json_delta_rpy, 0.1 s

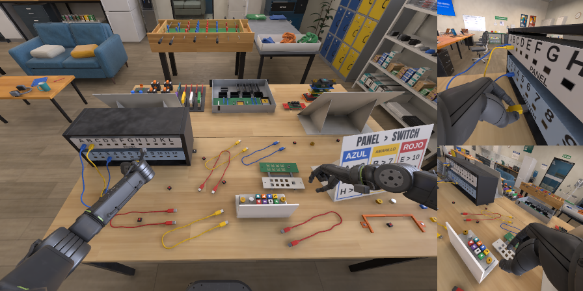R 414 -320 230, -11 32 -94, 95 33 0, 12, tips 13 22 105, 13 57 106, 5 36 62, -8 34 56, -18 33 50. L 596 380 97, 69 5 -72, 8 -100 0, 3, tips 12 -27 104, 13 -49 106, 5 -38 53, -9 -35 47, -18 -35 43. Base. Head 0 48. Camera 132 -1 742, 67 0 -75, 0 -100 0

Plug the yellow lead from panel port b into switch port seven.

{"left": {"position": {"x": 1.2, "y": -0.6, "z": -0.9}, "rotation": {"roll": 0.0, "pitch": -0.4, "yaw": -0.1}, "grip": 0.00}}
